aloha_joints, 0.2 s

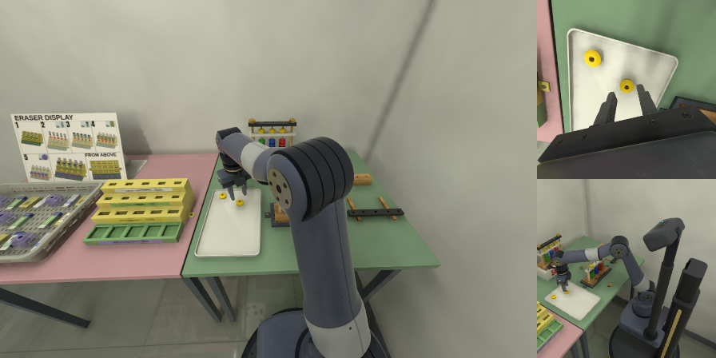R joints -29 34 67 0 79 -1, 502 247 60, 0 0 -100, 50 -87 0, 38. Torso joints 304. Base. Camera 26 151 539, 76 -3 -65, -3 -100 0
[-0.508, 0.599, 1.162, 0.001, 1.376, -0.017, 0.35, 0.304, 0.000, 0.000, 0.000]

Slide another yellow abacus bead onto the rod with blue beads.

[-0.507, 0.608, 1.178, 0.001, 1.351, -0.018, 0.35, 0.304, 0.000, 0.000, 0.000]
